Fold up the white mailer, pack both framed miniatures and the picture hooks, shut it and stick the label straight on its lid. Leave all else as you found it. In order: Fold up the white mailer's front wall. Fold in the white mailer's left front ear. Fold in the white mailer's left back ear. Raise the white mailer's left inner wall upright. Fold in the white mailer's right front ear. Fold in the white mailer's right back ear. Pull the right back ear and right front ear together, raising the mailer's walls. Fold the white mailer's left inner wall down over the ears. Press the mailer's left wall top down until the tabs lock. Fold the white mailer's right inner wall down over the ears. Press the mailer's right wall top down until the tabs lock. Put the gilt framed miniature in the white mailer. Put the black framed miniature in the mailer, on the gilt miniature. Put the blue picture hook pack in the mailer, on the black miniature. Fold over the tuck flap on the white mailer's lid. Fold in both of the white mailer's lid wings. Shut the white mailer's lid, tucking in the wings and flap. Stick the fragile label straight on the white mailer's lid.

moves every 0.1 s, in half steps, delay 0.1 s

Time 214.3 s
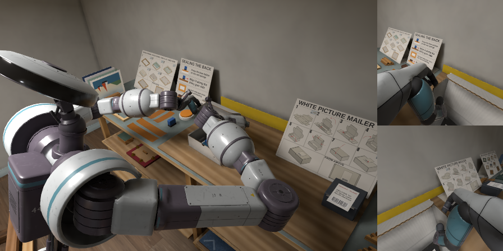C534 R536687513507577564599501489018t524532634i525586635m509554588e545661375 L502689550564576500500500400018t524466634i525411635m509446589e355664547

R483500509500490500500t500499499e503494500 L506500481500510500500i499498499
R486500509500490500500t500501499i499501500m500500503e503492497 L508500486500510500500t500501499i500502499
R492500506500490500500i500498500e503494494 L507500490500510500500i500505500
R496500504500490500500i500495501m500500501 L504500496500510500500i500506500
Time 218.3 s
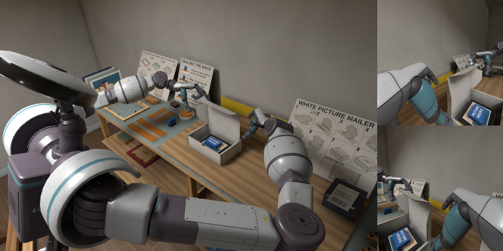C534 R552681508460578548526460588068t522498653i521618655m509554593e549654347 L498683567543577454410541484068t522502654i521382655m508446593e347663547

R494488516515468484500 L517488491515530484500e545518498
R491490516515468484500 L515490489515530484500
R488490516513470482500 L515490487516530485500
R484492518512472484500 L516492482515528487500
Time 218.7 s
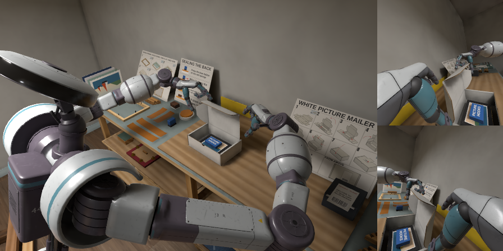C534 R550679511459579546500449586068t522498653i521618655m509554593e547662355 L501680564542578454415552509068t521502654i521382655m508446593e357667547

R482492519512474484500 L515494481514526488500
R479496516511478485500e494512536 L513494480512522490500
R478496515509480490500e496506531 L513496477511520488500
R479496514508484491500 L512496478508516491500
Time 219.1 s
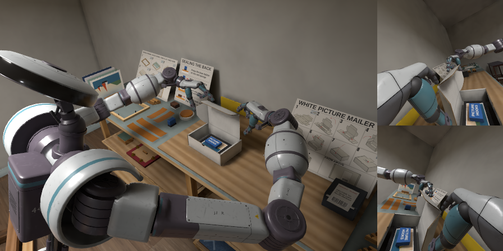C534 R546677514459579546481443580068t522498653i521618655m509554593e545665362 L504679560542578454423557528068t521502654i521382655m508446593e364669546

R481500512505488494500 L509500478505514494500
R488500508501492496500 L507498487
hold
R500498500500500500500
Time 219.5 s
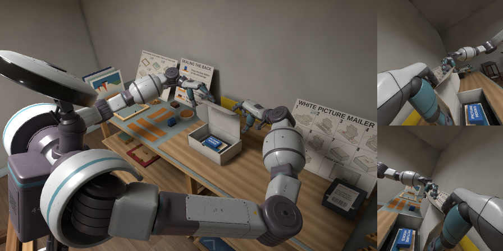C534 R544677516459579545474442577068t522498653i521618655m509554593e545666366 L505679557541579454426559534068t521502653i521382655m508446593e367670545

hold
hold
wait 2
R500498500
hold
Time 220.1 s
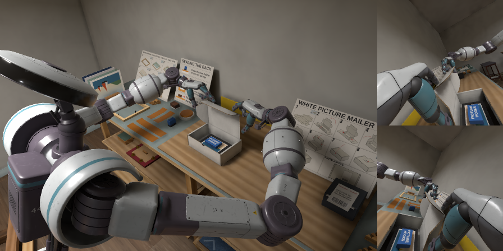C534 R544677516459579545474442577068t522498653i521618655m509554593e545666366 L505679557541579454426559534068t521502653i521382655m508446593e367670545

hold
hold
R486502503498510509500 L502502486494490503500
R473504508496518516500 L504502472486482506500
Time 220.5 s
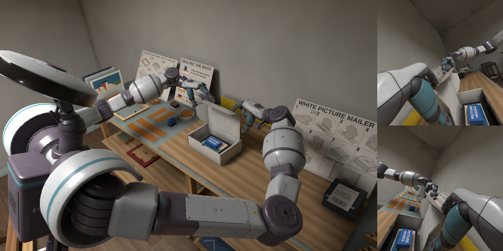C534 R543677516459579546477442578068t521498653i521618655m509554593e545666365 L506679557542578454425558531069t521503653i521382655m508446593e366670545

R464504513496518516500 L508504464483482506500e466510499
R465500517498514514500 L514502467486486503500e477506498
R471502522499508507500 L520502469493492502500t501499500
R477502522497504500500 L521504471500496503500t502499500
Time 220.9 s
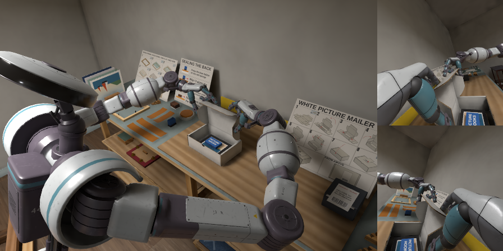C534 R536677520456576549491443581069t521496653i521618655m509554591e545667363 L508679550544575451420558518069t520504653i521382655m509447590e361671545

R481508518 L517508478t502498500m500499503
Lm500499505
Rt501504501m500501502 Lt501497500m500499505
hold
